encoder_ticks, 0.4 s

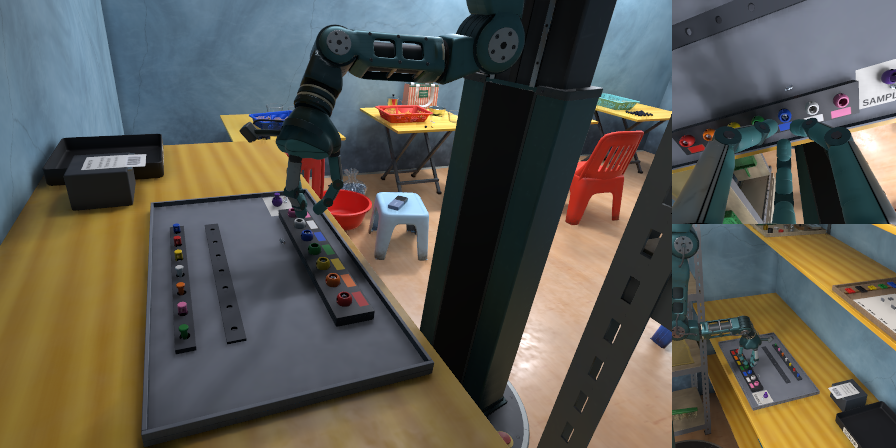R joints 19 -14 106 32 -68 124, 346 -35 87, 0 0 -100, -86 -52 0, 18, tips 0 -18 153, 15 9 153, -15 9 153. Torso joints 826. Base. Camera 671 536 394, -50 -74 -46, -84 54 5
2265,1894,3256,2414,1277,3459,18,0,-18,153,15,9,153,-15,9,153,826,0,0,2048

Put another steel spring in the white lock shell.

2265,1894,3256,2415,1277,3459,148,0,-85,153,72,42,153,-73,42,153,826,0,0,2048
